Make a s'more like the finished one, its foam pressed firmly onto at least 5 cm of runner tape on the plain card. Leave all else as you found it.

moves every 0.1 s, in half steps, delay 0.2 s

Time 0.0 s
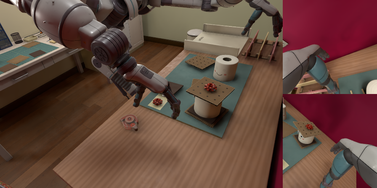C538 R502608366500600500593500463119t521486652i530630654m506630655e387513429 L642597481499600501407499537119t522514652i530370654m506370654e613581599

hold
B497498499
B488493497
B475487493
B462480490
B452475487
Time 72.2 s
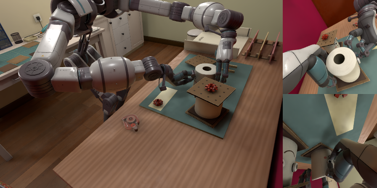C538 R553629441599500512493582557004t524541634i527575635m509555582e394588394 L582628438500600500524500597066t521485653i530399655m506399655e553584566

hold
Rm500500499
Rt501505497i501496498m500500498
Rt500504498i500497499
R504500500m500501500 L501500498
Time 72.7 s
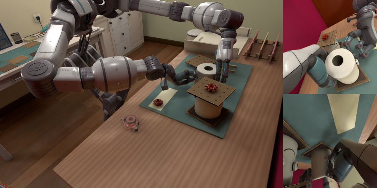C538 R556629441599500512493582557004t524541634i527575635m509555581e396588394 L582627438500600500524500597067t521486653i530399655m506399655e553584566

R510500502m500500501 L504500495
R514500502t501504498 L505500493t502499500
R516500502t501505498i501496499
R515500500t501506497i501495498m500500499
Rt501507497m500501498 Lt504497501
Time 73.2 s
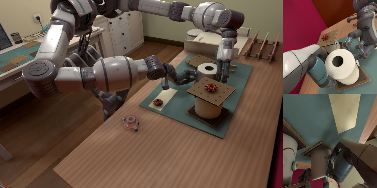C538 R557629441599500512493582557004t524541634i527575635m509555581e397589394 L583627437500600500524500597068t519487653i530399655m506399655e553583565

Ri501494498 Lt506496501
Rt501508497 Lt507494501
Lt507494500
Lt508494500
Rm500500499 Lt508493500
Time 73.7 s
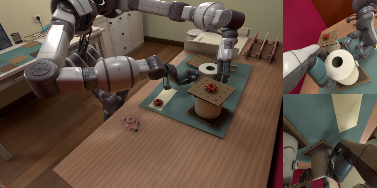C538 R558629441599500512493582557004t525540633i527574635m509556579e399589394 L584627437500600500524500597069t518488653i530399655m506399655e553583565

Rt501506497i501495498 Lt509493500
Rt500502499i500498499m500500501 Lt509493500
Rt500499500i500501500m500500501 Lt509493500
R508500501 Lt509493500
Ri500502501 Lt509493500
R506500502t500499501 Lt509493500
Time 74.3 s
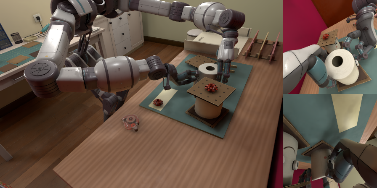C538 R558629441599500512493582557005t525540633i527575634m509556579e399589394 L584627437500600500524500597067t520486653i530399655m506399655e553583565

Rt500496501i499504501
Rt500492501i499509501m500499504
Rt500488501i498514501m500498508 Lt508493500
Rt500484501i497518501m500498509
Rt499484502i497517500m500500507
